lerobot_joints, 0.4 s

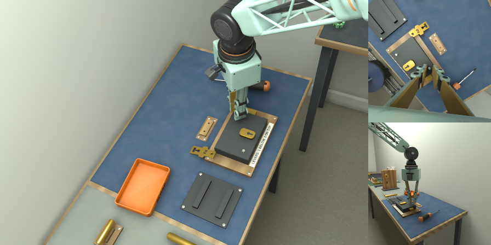R joints 16 55 72 0 53 118, 954 -268 78, 1 0 -100, 72 -69 1, 20. Torso joints 146. Camera 683 346 990, 35 -46 -82, -88 -45 -13
{"j1.pos": 16.2, "j2.pos": 54.6, "j3.pos": 72.0, "j4.pos": 0.0, "j5.pos": 53.0, "j6.pos": 117.7, "grip.pos": 12, "t1.pos": 146.0}

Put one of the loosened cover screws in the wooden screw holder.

{"j1.pos": 16.1, "j2.pos": 55.0, "j3.pos": 72.3, "j4.pos": 0.0, "j5.pos": 52.4, "j6.pos": 117.6, "grip.pos": 12, "t1.pos": 146.0}
